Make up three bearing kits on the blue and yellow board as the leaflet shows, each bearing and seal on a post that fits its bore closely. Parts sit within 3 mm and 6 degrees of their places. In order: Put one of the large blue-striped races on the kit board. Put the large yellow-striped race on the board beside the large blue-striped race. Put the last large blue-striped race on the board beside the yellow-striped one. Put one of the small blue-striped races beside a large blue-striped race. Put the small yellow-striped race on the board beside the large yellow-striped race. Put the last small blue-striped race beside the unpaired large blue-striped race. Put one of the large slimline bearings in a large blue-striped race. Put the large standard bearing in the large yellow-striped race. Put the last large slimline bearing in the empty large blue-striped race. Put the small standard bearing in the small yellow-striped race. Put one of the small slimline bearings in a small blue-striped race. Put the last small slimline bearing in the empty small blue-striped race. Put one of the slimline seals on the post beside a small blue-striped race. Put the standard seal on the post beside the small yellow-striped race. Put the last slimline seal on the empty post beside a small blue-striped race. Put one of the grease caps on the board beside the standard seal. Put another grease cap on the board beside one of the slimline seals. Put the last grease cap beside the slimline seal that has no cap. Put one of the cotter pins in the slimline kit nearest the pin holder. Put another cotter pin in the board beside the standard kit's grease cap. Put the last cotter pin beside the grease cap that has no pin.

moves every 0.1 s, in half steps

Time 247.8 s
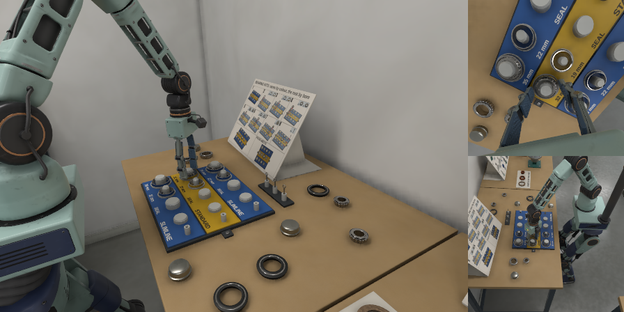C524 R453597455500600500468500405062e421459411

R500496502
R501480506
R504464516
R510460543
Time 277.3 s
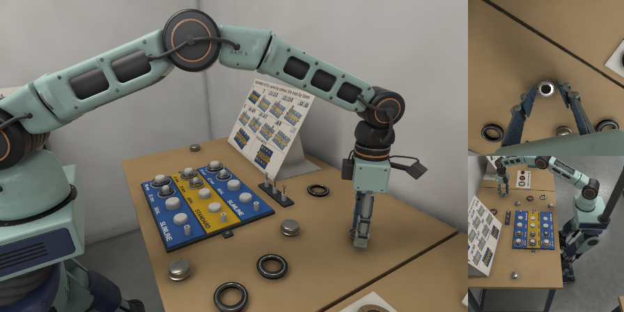C524 R563601373500600500468500405055e481500371

hold
hold
hold
hold
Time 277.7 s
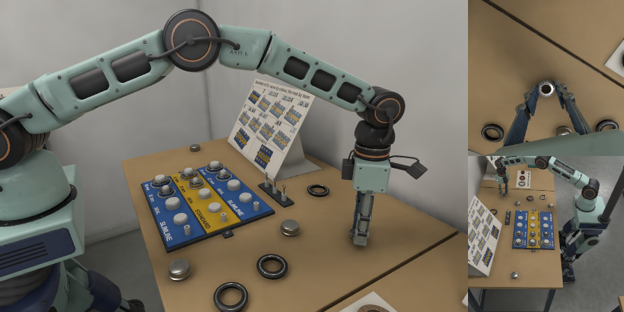C524 R563601373500600500468500405040e481500371

hold
hold
R500500500500500500490
hold
hold
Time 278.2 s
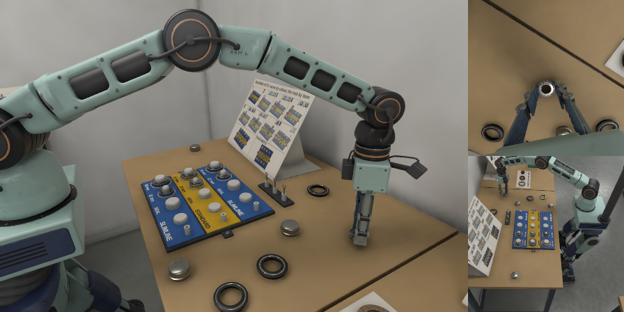C524 R563601373500600500468500405040e481500371

hold
hold
R500478500
R495454503
R474434512
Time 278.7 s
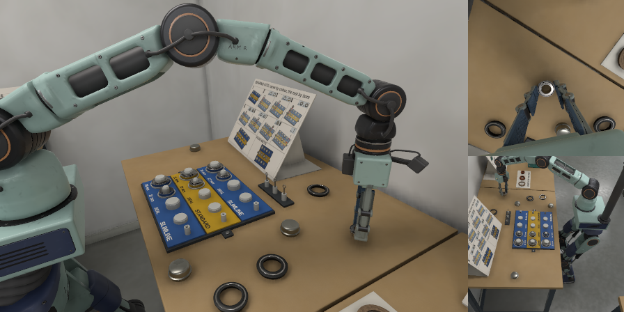C524 R562597373500600500468500405040e480497371

R448432523
R428446534
R415468539
R409486540
